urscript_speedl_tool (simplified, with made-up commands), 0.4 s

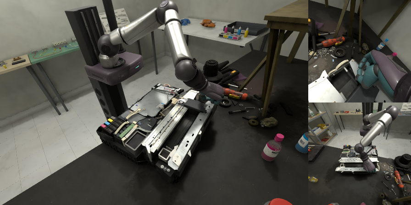R 213 469 552, 7 97 23, 99 -3 -16, 0, tips 17 37 105, 19 53 107, 7 44 69, -10 41 62, -22 40 56. Base. Camera 583, -7 63 78, 99 11 0

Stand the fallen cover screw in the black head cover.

speedl(in_tool([-0.007, -0.008, 0.003, -0.28, -0.05, 1.08]), a=5)
rq_move(255)
set_thumb([0.000, 0.000, 0.000])
set_index([0.000, 0.000, 0.000])
set_middle([0.000, 0.000, 0.000])
set_ring([0.000, 0.000, 0.000])
set_little([0.000, 0.000, 0.000])
set_base([0.000, 0.000, 0.000])
